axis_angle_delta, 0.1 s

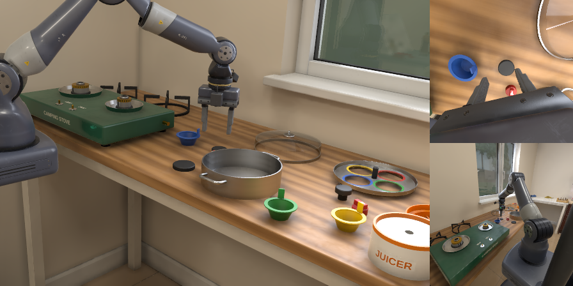R 557 -279 920, 0 1 -100, 60 -80 -1, 61. Base. Camera -388 -1279 1350, 65 69 -33, 74 -67 5

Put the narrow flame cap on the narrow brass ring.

position: 0.4 -1.2 -1.6; rotation: -0.88 0.10 -0.47 0.5
